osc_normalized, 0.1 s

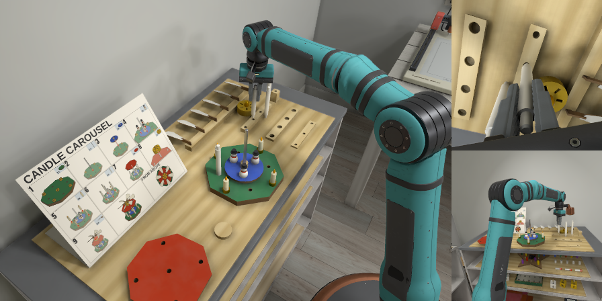R 706 -401 127, 0 0 -100, 91 42 0, 14. Base. Camera 323 521 834, 34 -63 -70, -88 -48 0

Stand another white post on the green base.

[-0.023, 0.121, 0.027, 0.000, 0.000, 0.000, 0.99, 0.000, 0.000, 0.000]
